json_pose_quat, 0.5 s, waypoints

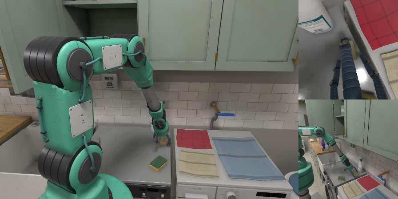R 674 -390 38, 45 -20 -87, 5 -97 25, 89. Camera -417 -177 802, 92 -9 -38, -11 -99 -1
{"arm": {"position": [0.674, -0.390, 0.038], "rotation": [0.117, 0.965, 0.053, 0.229], "gripper": 0.089}}

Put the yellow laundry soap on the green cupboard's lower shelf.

{"arm": {"position": [0.695, -0.400, 0.030], "rotation": [0.118, 0.965, 0.054, 0.230]}}
